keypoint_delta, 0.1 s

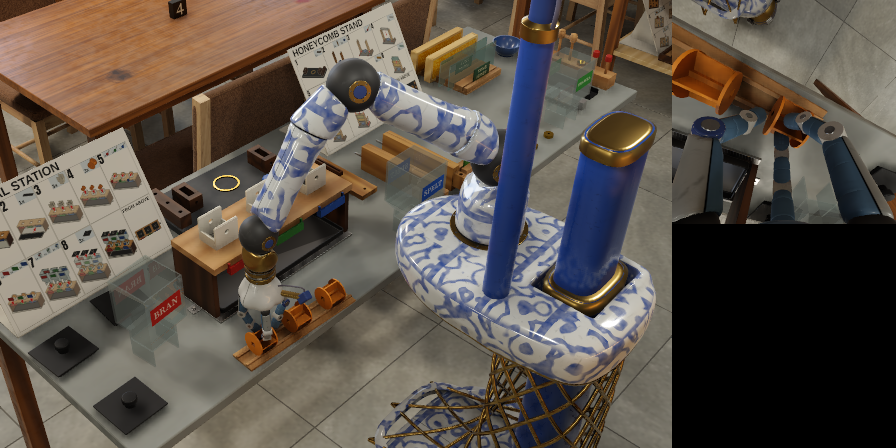R -133 1286 1282, -1 100 0, -71 0 -70, 19, tips 0 -31 147, 11 2 147, -11 2 146. Base. Camera 1342, 1 62 79, 100 -1 0

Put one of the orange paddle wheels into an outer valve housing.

R500498501489501489510501510t500500500i489498495m511500495
